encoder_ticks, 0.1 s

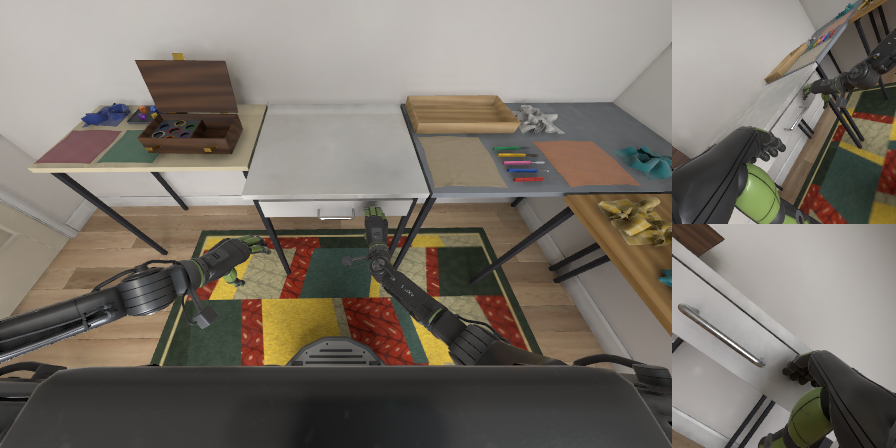R joints 14 13 -43 67 -88 -34 116, 571 -115 688, 72 1 -69, 69 2 72, 84, tips 15 -3 125, 21 96 125, 4 96 125, -12 97 121, -27 96 107. L joints -5 80 -35 138 12 -27 49, 331 211 834, 22 -15 -96, -78 56 -27, 83, tips 15 2 124, 21 -96 126, 4 -96 125, -12 -96 122, -28 -97 106. Torso joints 401. Base. Head 0 55. Camera 92 2 1363, 57 0 -82, 0 -100 0
2209,2199,1560,2813,1049,1657,3365,84,15,-3,125,21,96,125,4,96,125,-12,97,121,-27,96,107,1987,2963,1649,3613,2190,1744,2609,83,15,2,124,21,-96,126,4,-96,125,-12,-96,122,-28,-97,106,401,0,0,2048,2047,2674

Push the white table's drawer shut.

2216,2197,1559,2804,1048,1659,3369,85,15,-2,125,20,99,124,4,97,124,-12,97,121,-28,97,106,1987,2963,1648,3613,2190,1744,2609,83,15,2,124,21,-95,126,4,-96,125,-12,-96,122,-28,-96,106,401,0,0,2048,2045,2674
